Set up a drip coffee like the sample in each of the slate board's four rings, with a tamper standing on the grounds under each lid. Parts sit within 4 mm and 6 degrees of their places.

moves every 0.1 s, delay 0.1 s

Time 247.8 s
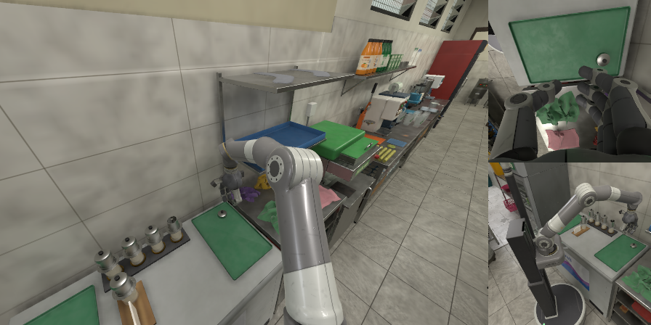C533 R489663414500600500448500586028t500474676i530524678m500525678r470524678e533561332

hold
R496508505
R492518512501500501500
R488529520502500501500
R484535525503500501500
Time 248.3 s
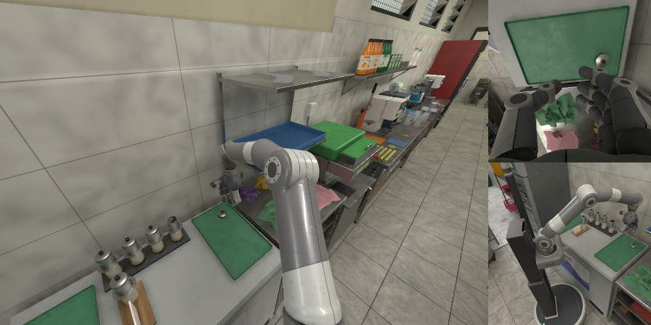C533 R487667416499600500448500586028t500474676i530524678m500525678r470524678e531564334

R482539527503500501500
R482541528503500502500
R483541527503500502500
R483541527503500502500
R482541527504500501500
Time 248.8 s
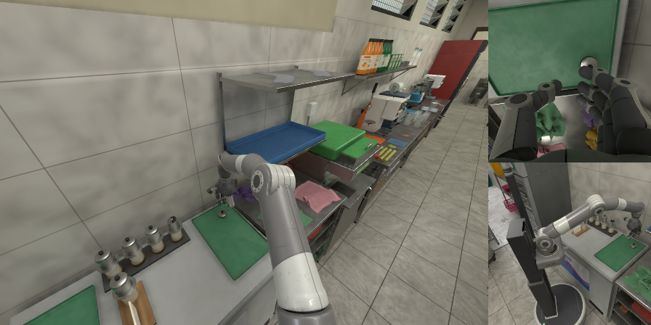C533 R478689431497600503448496586028t500474676i530524678m500525678r470524678e523584347

R484540526504500501500
R487531520
R491521514503500501500
R496510508
R499503502501500501500
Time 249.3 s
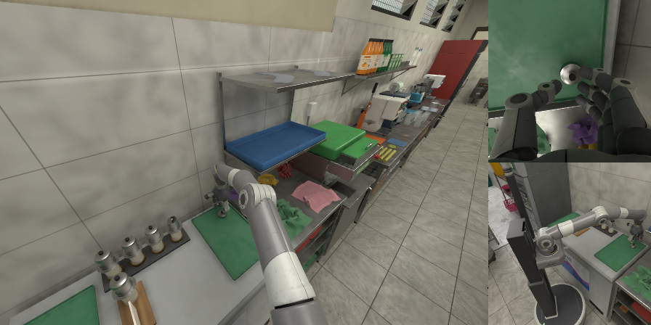C533 R470707442496600507449492585028t500474676i530524678m500525678r470524678e515607353

hold
hold
hold
hold
hold
R499500501
